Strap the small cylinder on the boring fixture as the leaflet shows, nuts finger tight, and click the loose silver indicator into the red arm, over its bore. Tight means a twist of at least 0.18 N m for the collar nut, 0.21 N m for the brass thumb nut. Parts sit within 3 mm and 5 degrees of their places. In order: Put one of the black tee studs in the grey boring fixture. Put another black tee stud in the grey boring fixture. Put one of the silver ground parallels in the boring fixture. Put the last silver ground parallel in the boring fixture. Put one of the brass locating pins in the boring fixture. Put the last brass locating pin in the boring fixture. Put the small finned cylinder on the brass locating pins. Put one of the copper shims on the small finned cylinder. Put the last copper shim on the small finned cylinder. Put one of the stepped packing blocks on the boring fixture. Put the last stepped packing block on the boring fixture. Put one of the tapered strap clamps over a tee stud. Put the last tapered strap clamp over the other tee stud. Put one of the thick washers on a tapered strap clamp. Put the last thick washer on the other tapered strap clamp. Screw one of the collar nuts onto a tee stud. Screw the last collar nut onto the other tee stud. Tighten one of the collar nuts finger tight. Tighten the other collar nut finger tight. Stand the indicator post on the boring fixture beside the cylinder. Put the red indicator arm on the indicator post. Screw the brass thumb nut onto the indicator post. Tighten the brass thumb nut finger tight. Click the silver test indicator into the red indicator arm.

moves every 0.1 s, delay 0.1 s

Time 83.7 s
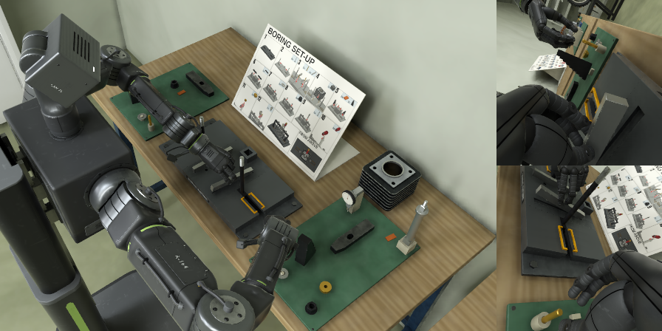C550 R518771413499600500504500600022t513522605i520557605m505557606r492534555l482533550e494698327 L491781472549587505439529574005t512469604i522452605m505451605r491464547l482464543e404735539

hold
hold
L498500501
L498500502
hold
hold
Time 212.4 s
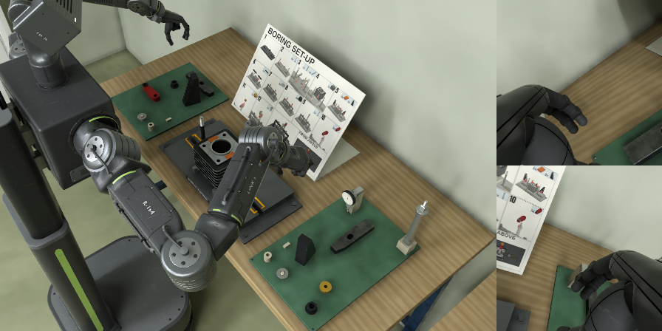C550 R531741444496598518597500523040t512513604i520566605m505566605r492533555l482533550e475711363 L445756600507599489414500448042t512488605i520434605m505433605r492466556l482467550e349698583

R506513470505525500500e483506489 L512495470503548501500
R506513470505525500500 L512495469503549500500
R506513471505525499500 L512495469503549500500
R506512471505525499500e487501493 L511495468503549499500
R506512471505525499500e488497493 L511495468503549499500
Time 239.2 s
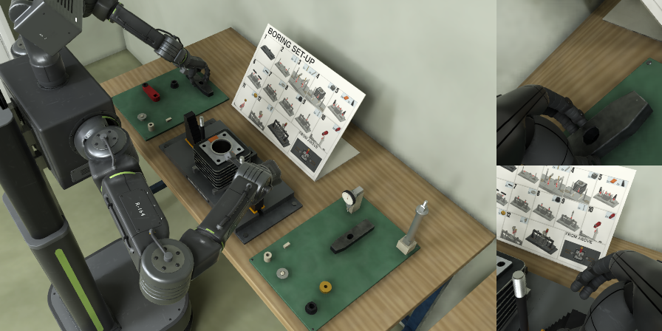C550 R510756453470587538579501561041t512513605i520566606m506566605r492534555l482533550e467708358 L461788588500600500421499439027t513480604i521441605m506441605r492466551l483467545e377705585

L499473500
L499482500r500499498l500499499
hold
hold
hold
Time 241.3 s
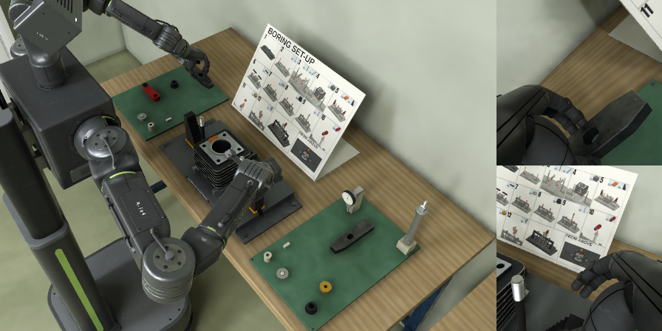C550 R512753454472590534577500564044t512511605i520568606m506568605r492534555l482533550e471708360 L462778584500600500421500439027t513480604i520441605m506441605r492465548l482466544e376702585

R515465520487488488500 L504460441499500501500e519481495
R516464521487487487500 L504458437e522478494
R516463522487487486500 L505457435e529477491
R516464522487487485500 L504457435e531476489
R515464522488487484500 L504457435499500501500e536468484
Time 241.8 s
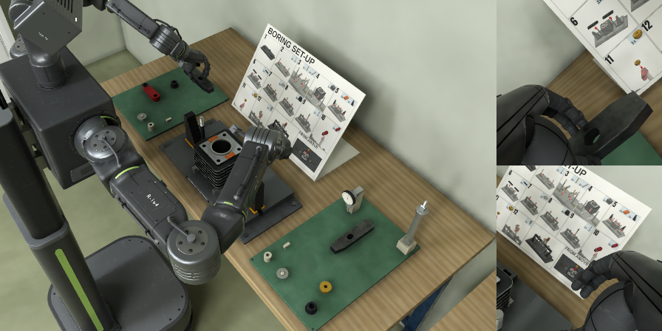C550 R519741462483598514565500576044t512511605i520568606m506568605r492534555l482533550e484704369 L464764562499600499421499438027t513480604i520441605m506441605r492465548l482466544e384694583

R514467520489488485500 L504456435e539454477
R511472517492490487500 L504456435499500501500e541440467
R507480511494493491500 L503456435e539431457
R504488506 L503457435499500502500e536432450
L503460434e532436444
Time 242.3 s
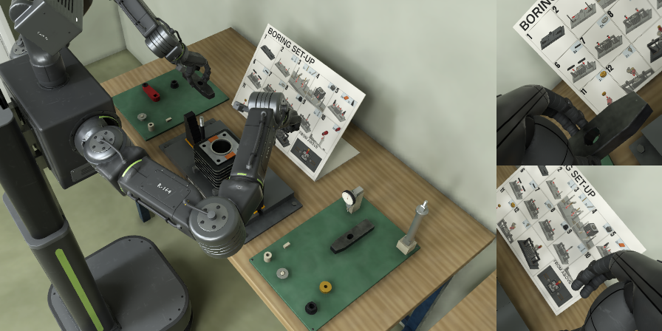C550 R524730468499600500554500584044t512511605i520568606m506568605r492534555l482533550e491700378 L467748537499600498421498438027t513480604i520441605m506441605r492465548l482466544e399673571

R499497501 L503464432e530446443
L504477434499500501500e532460443
L504495437e536479449
L503511450499500501500t501480494r500499499l500499499e535495460
L501521466e529506473
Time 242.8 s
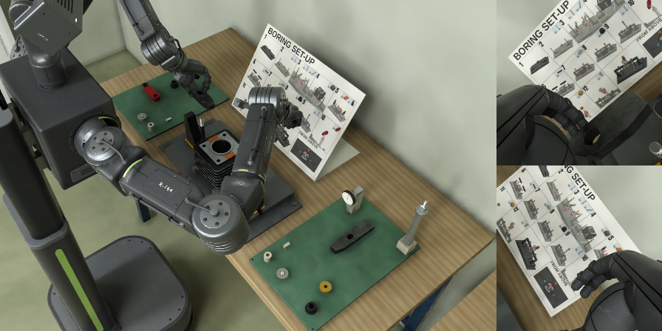C550 R525729468500600500553500585044t512511605i520568606m506568605r492534555l482533550e491699378 L469739512497600498421496438027t513480604i520441605m506441605r492465548l482466543e412659551

L499519482
L498512493
hold
L498500499
hold
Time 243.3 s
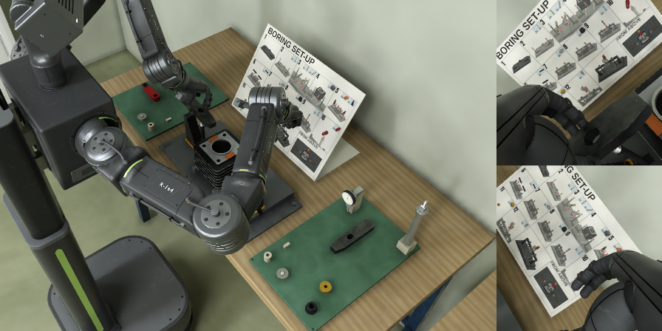C550 R525729469500600500553500585044t512511605i520568606m506568605r492534555l482533550e491700378 L469745506497600497421496438027t513480604i520441605m506441605r492464547l482465543e416661547

hold
hold
L498498500499500499500
L498499500499500498500
L498500500
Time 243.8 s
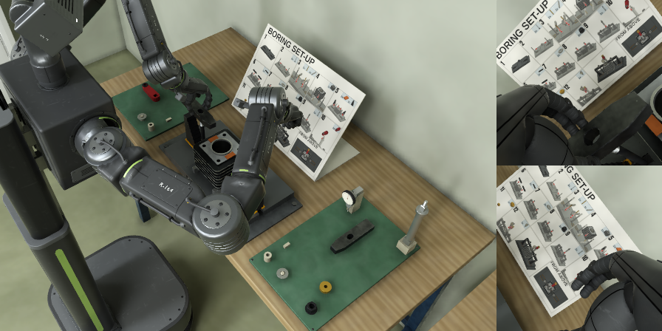C550 R525729468500600500553500585044t512511605i520568606m506568605r492534555l482533550e491700378 L469745505497600496421496439027t513480604i520441605m506441605r492464547l482465543e416661547

L499502500
L499504500500500499500
L499505500
L498506501
L498506501
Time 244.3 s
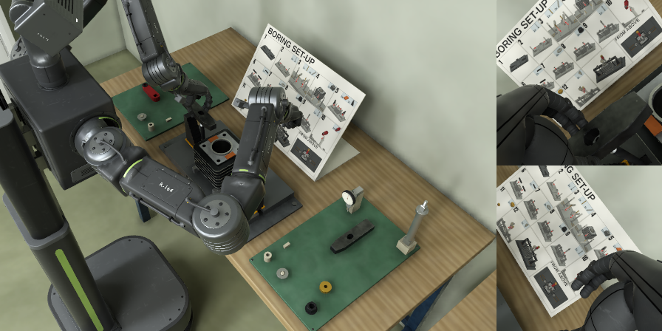C550 R525729468500600500553500585044t512511605i520568606m506568605r492534555l482533550e491700378 L469748505498600496421496439027t513480604i520441605m506441605r492464547l482465543e418663547

L498506501
L498505500
L498505500
L499505500
L499506500
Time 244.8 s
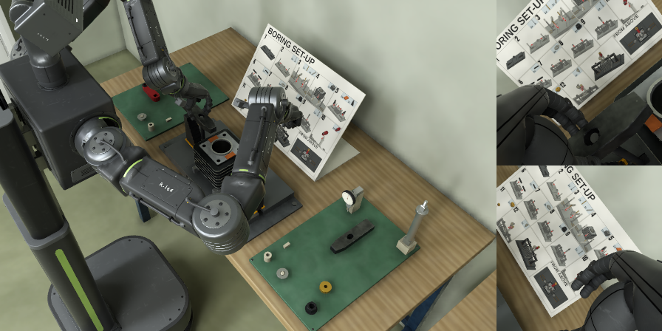C550 R525729468500600500553500585044t512511605i520568606m506568605r492534555l482533550e491700378 L469751505499600496421497439027t513480604i520441605m506441605r492464547l482465543e419664547

L499506500
L498506500
L498506500
L498505500
L498505500
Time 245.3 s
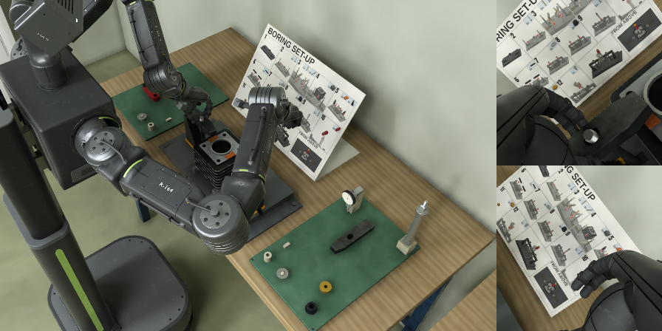C550 R525729468500600500553500585044t512511605i520568606m506568605r492534555l482533550e491700378 L469754505499600496421497439027t513480604i520441605m506441605r492464547l482465543e421666547

L498505500
L498506500
L499506500e504503497
L499506500e504503497
L499504500e503502498
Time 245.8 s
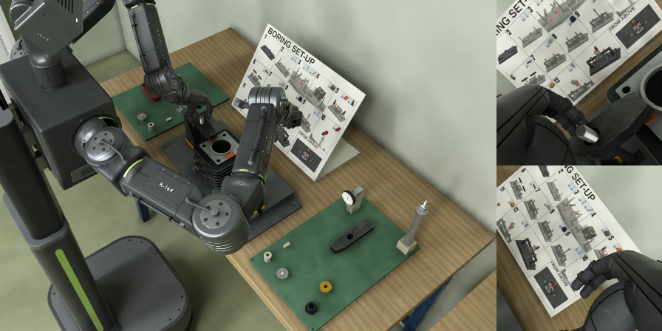C550 R525729469500600500553500585044t512511605i520568606m506568605r492534555l482533550e491700378 L470757505499600496421497439027t513480604i520441605m506441605r492464547l482465543e422668547

L498502500e502502499
Le501501500
hold
hold
L499498500
hold
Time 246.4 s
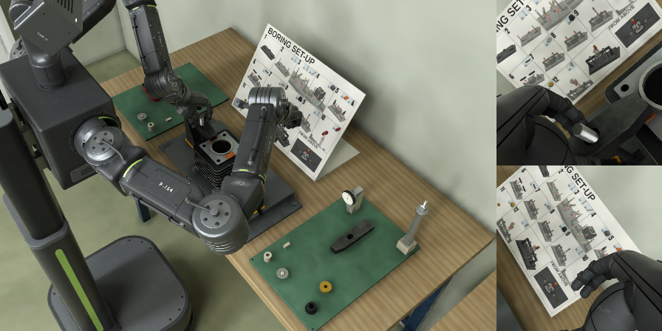C550 R525729468500600500553500585044t512511605i520568606m506568605r492534555l482533550e491699378 L469758505499600496421497439027t513480604i520441605m506441605r492464547l482465543e422668546

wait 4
L498498500
hold
Lt501481494i499511497
L498500500t501491498i499505499m500504499
L498501500500499500500t500501500i500499500m500500501
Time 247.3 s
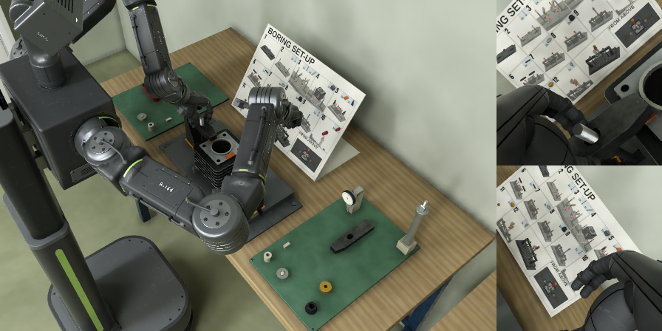C550 R525729468500600500553500585044t512511605i520568606m506568605r492534555l482533550e491699378 L469757505499600496421497439027t512481604i520441605m506441605r492464547l482465543e422668546

Lm500499500
Lt500501500i500498500m500498500
Lt500501500i500498500m500498499
Lt500503500i500497500m500497500
L499500501t500507500i500494500m500493500r500502502l500502502
Lt500505500m500495500r500501505l500501504
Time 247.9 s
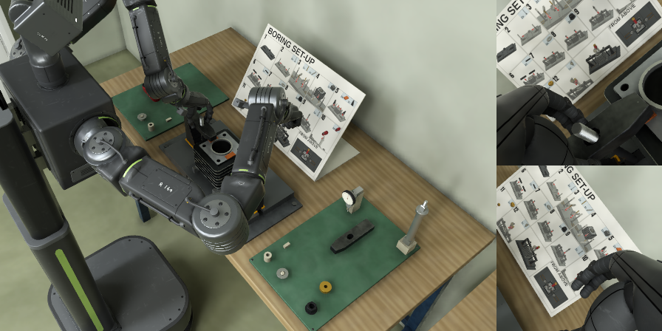C550 R525729468500600500553500585044t512511605i520568606m506568605r492534555l482533550e491699378 L469758505499600496422497438034t512484604i520438606m506437605r492464547l482465543e423668546

L499496500r500502505
L498490500r500500503l500500502
L498479500r500500502l500500503
L498469500r500500502
L499465500
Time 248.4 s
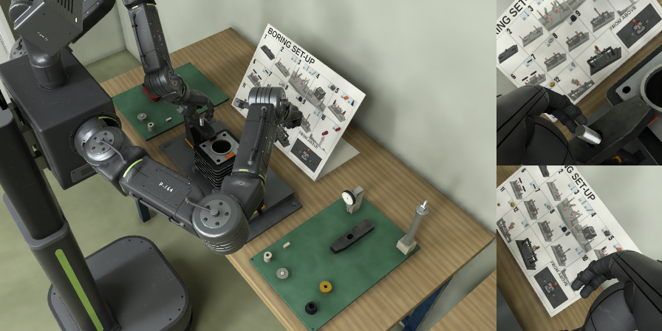C550 R525729468500600500553500585044t512511605i520568606m506568605r492534555l482533550e491699378 L469753505499600496422497438043t512489604i520433606m506433605r492466553l482467548e420666547

L499467500r500500502
L499476500r500500502l501501501e488485501
L498486500
hold
L499497500
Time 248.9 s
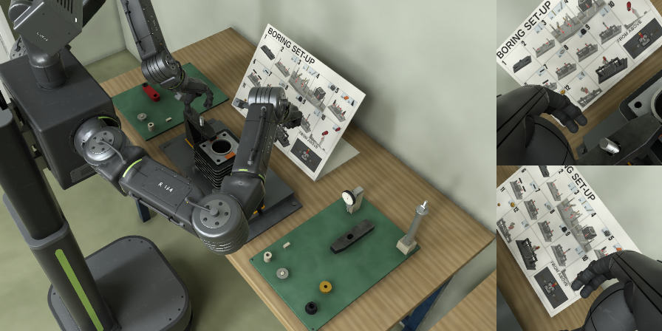C550 R525729468500600500553500585044t512511605i520568606m506568605r492534555l482533550e491699378 L469745505499600496422497438043t512489604i520433606m506433605r492466555l482467550e416661547

hold
hold
hold
B498496500
B493486500
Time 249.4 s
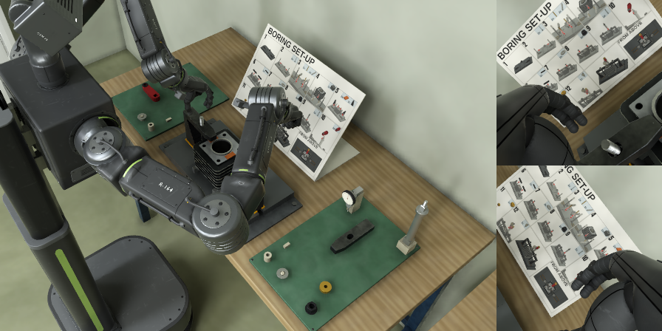C550 R525729468500600500553500585044t512511605i520568606m506568605r492534555l482533550e492699378 L470744505499600496422496438043t512489604i520433606m506433605r492466556l482468550e416660547

B487473500
B481461500
B476452500
L500499496 B473447500
B474448500
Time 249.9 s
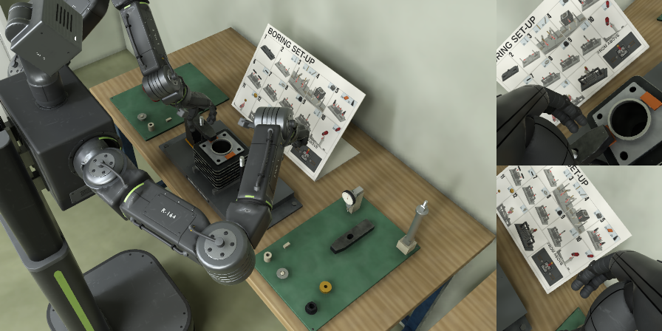C550 R529729446500600500553500585044t512511605i520568606m506568605r492534555l482533550e496699355 L474744483499600496422497438043t512489604i520433606m506433605r492466556l482468550e421660525

B476452500
B480460500
R498499504 B486471500
B493485500
hold
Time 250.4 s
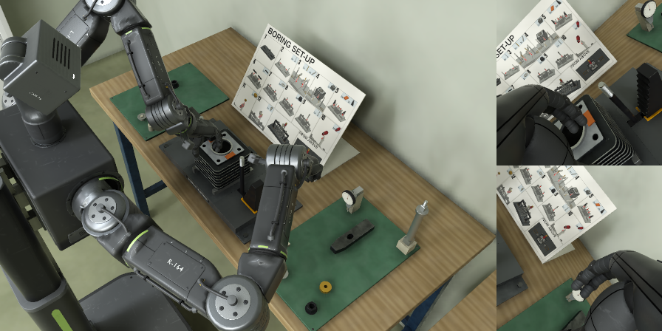C550 R534729425500600500553500585044t512511605i520568606m506568605r492534555l482533550e501699337 L478744462498600497422497438043t512489604i520433606m506433605r492466556l482468550e424661506

hold
hold
hold
hold
hold
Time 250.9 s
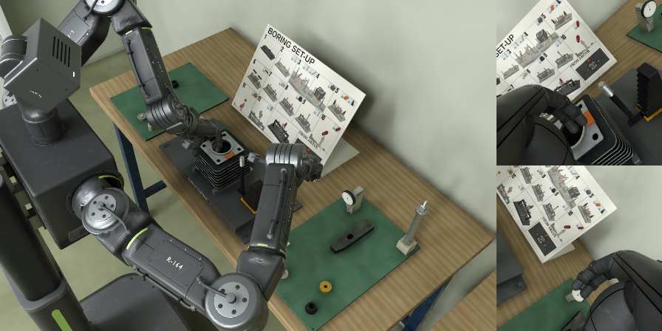C550 R533729426500600500553500585044t512511605i520568606m506568605r492534555l482533550e500699336 L478744463498600497422497438043t512489604i520433606m506433605r492466556l482468550e425660505

hold
hold
R504505501499495498500 L494502507500502500500t500499500i500501500m500501500
R511512501498489497500 L488504513500505500500
R524525502497478494500 L478508527501510499500
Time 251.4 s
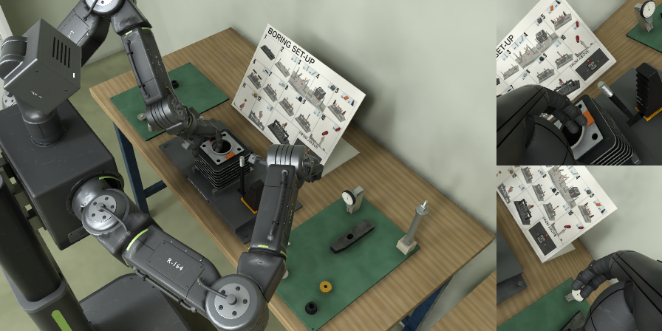C550 R535731426501600499550500587044t512511605i520568606m506568605r492534555l482533550e500700336 L477745465498600496421497439042t512488604i520434606m506433605r492466556l482468550e424661507

R535536504497469491500 L469513541501514499500
R544545505497462488500 L461516552501517499500e450509550
R549550505498458486500 L457518557501519500500e439513553
R551553504499456484500 L455519557501520500500e428523556
R552553503501455484500 L454519557501520500500e415540559
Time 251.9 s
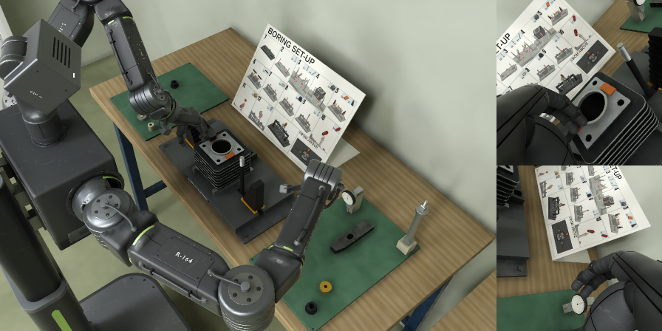C550 R551747428515599499504500600044t512511605i520568606m506568605r492534555l482533550e505703343 L464750483499600498409498458041t512488605i520434606m506434605r492466556l482468550e405665525

R553554503503455484500 L454519557500520499500e402556554
R552553503504456484500 L454520558500520499500e390566544
R547552503506460486500 L454520558501520499500e387569526
R540550502506466488500 L454520558501520499500e387568508
R526544501505476492500 L454520558501520499500e396566491
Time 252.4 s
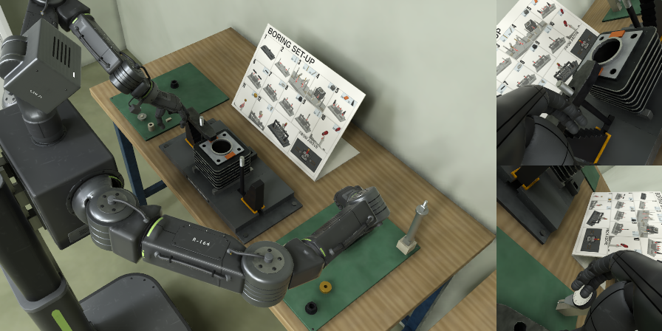C550 R573769430529594518447500585044t512511605i520568606m506568605r492534555l482533550e513712362 L445759507500600498401499486041t512488605i520434606m506434605r492466556l482468550e364688541

R513535500 L455519558501520498500e407559480
R504523500501494497500 L455519559501520498500e423548473
R501511500 L454519560501520498500e439535471
L454519560501520498500e455524475
L456519559501520498500e469515481
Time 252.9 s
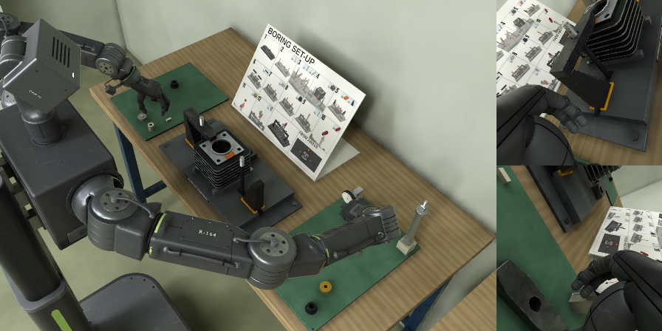C550 R575777430530593523440500580044t512511605i520568606m506568605r492534555l482533550e514718371 L430766528501600498400501510041t512488605i520434606m506434605r492466556l482468550e333706531

L460521554501519498500e482508488
L466524546501516499500e493503495
L476525532501511499500e500500501
L485524518e505499505
L493518507501503500500
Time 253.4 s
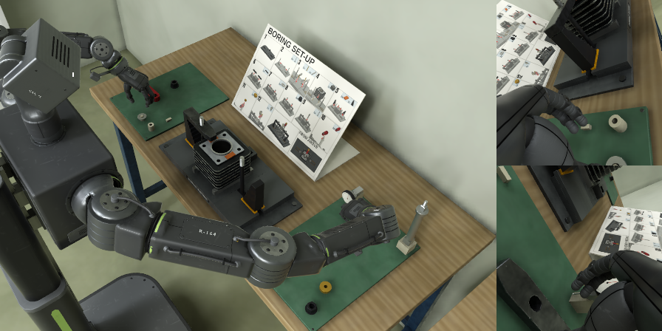C550 R575777431530593522440500580044t512511605i520568606m506568605r492534555l482533550e514718371 L417775544503600498404503528041t512488605i520434606m506434605r492466556l482468550e329708528

L497510502
hold
hold
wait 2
R499508499
R498517500
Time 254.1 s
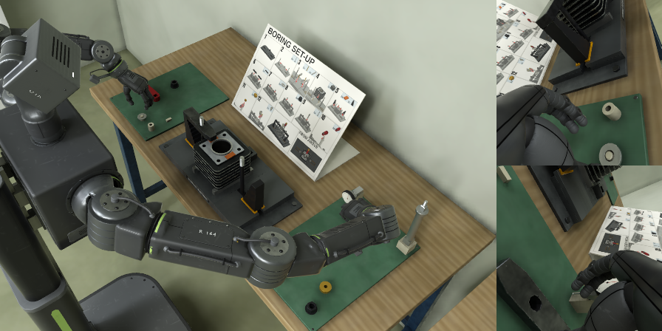C550 R575777431530593522440500580044t512511605i520568606m506568605r492534555l482533550e514718371 L417777545502600499405503530041t512488605i520434606m506434605r492466556l482468550e330708529

R498527500
R498532499t500503500i500497500m500497500
R499531499t500505500i500495500m500495500
R499527499t500505500i500494500m500495500
R499518499t500505500i500494500m500495500
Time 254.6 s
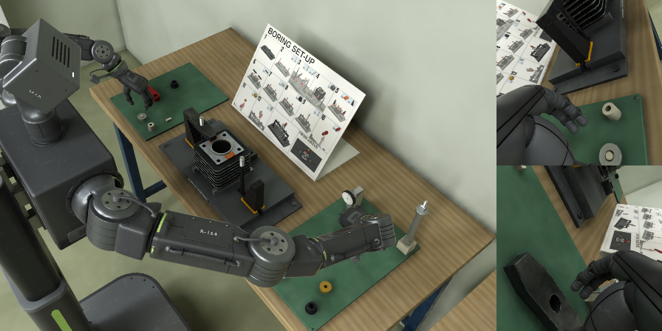C550 R575787431530593523440500580038t512514605i520565606m506565605r492534555l482533550e514724376 L417777545502600499405503530041t512488605i520434606m506434605r492466556l482468550e330708529

R499509499500499500500t500504500i500493500m500495500
Rt500504500i500493500m500495500
Rt500504500i500499500m500499500
Rt500501499i499496499m500498499
Rt501509498i499493498m499495498r500500499l500500499
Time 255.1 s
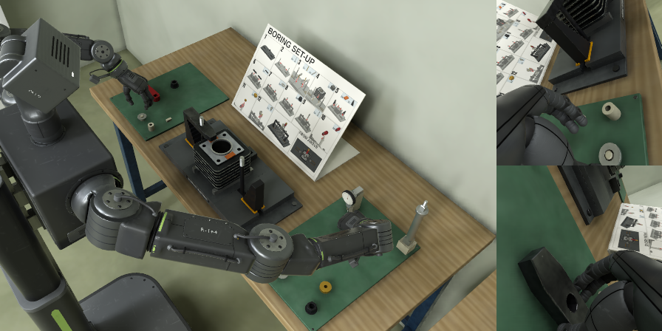C550 R575790431530593523439500579030t512518605i520560606m506560606r492534555l482533550e513726378 L417777545502600499405503530041t512488605i520434606m506434605r492466556l482468550e330708529

Rt502516496i499488497m499491497r500500497l500500498
R499500499t502521494i499487496m499489496
Rl500500498
R499499499i498487497m500490497r500500498l500500498
R499495499r500500498
R499490499r500500498l501501498
R499481499r500500498
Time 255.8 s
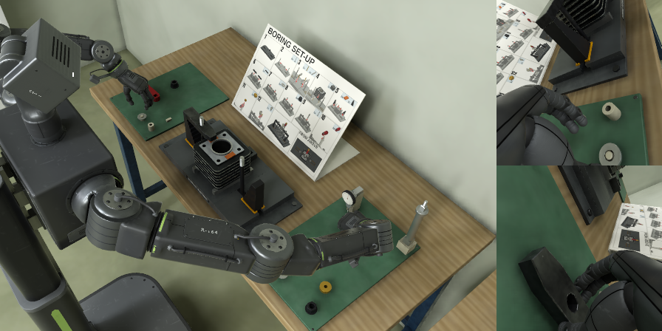C550 R575790431529593523439500580027t513519604i520558606m505558605r492534551l483534546e513725377 L417777545502600499405502530041t512488605i520434606m506434605r492466556l482468550e330708529

R499472500
R498471499t501521494r500500498l500500498
R498473499
R498482499e501490495
Rt500521494r499501499l500501499e501493499
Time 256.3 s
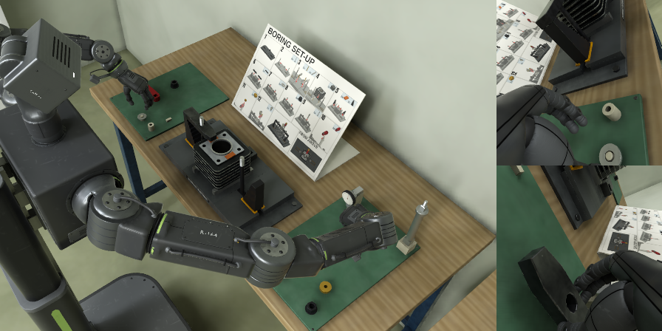C550 R575781430530593523439500580027t513519604i520558606m505558605r492534549l482534544e514721372 L417777545502600499405503530041t512488605i520434606m506434605r492466556l482468550e330708529

hold
hold
hold
Rr500501499
R498496500500501500500
R495490501500504500500
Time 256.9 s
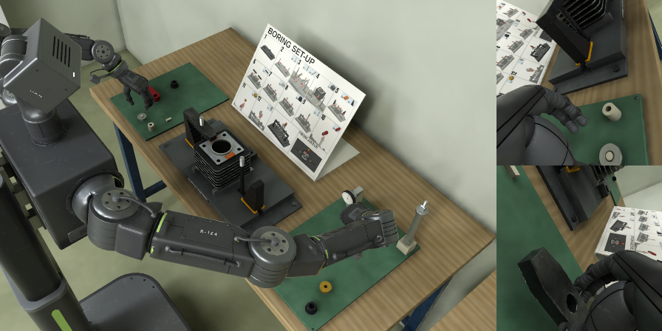C550 R575781431530593523439500580027t512519604i520558606m505558605r491535547l482535543e514720372 L417777545502600499405502530041t512488605i520434606m506434605r492466556l482468550e330708529

R492482503500508500500
R486470505500514499500
R480460508500519499500
R474455511500522500500
R469454513500524500500e491469464
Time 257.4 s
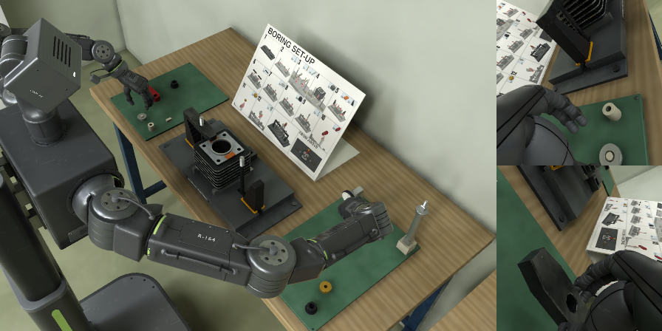C550 R571773432533593517452501588027t512519604i520558606m505558605r492535547l482535543e512713360 L417777545502600499405502530041t512488605i520434606m506434605r492466556l482468550e330708529

R465457516500525500500
R461461517500525500500
R457465519500525501500
R454469520501525501500
R453471522501525501500
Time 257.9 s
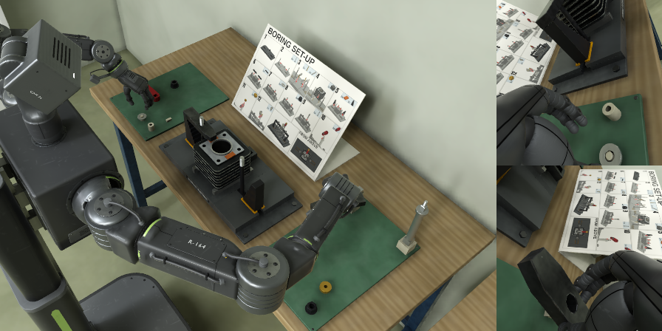C550 R558758438537593504483503599027t512519604i520558606m505558605r492535547l482535543e509704351 L417777545502600499405502530041t512488605i520434606m506434605r492466556l482468550e330709529

R452473523500526500500
R452474523500526500500
R452474523500526500500
R452473523501526500500
R453473522501526500500
